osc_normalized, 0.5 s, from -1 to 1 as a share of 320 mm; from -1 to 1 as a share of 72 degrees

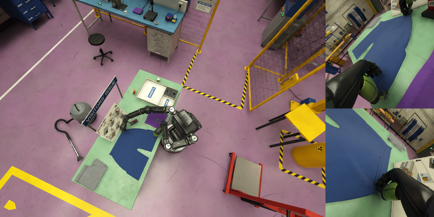R 662 -403 17, 1 0 -100, 87 49 1, 0, tips 16 49 122, 23 61 125, 4 62 123, -13 59 121, -27 60 110. L 329 -132 33, 5 2 -100, -98 -17 -5, 53, tips 15 -13 124, 21 -81 126, 4 -81 125, -13 -82 122, -28 -84 110. Base. Camera 632 232 1893, -28 -30 -91, -83 56 7

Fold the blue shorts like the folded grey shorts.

[0.000, 0.000, 0.000, 0.000, 0.000, 0.000, 1.00, 0.000, 0.000, 0.000, 0.000, 0.000, 0.000, 0.000, 0.000, 0.000, 0.000, 0.000, 0.000, 0.000, 0.000, 0.000, -0.008, -0.010, -0.010, 0.007, -0.036, 0.000, -0.19, 0.000, 0.000, 0.000, 0.000, 0.000, 0.000, 0.000, 0.000, 0.000, 0.000, 0.000, 0.000, 0.000, 0.000, 0.000, 0.000, 0.000, 0.000]
